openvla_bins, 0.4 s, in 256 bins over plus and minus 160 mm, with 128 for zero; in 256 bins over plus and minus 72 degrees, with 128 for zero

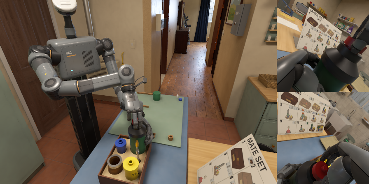R -12 132 689, 1 88 47, 23 45 -86, 50, tips 18 17 123, 27 83 124, 6 83 124, -13 42 59. L -2 232 747, -42 70 -57, -89 -19 42, 72, tips 16 -5 124, 28 -93 125, 6 -93 125, -14 -43 56. Base. Camera 663, -4 -89 -46

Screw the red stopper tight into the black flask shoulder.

126 129 127 126 53 89 149 127 128 129 127 127 128 128 126 129 128 127 131 128 128 128 128 128 128 151 128 128 128 128 128 128 128 128 128 128 128 128 128 128 128
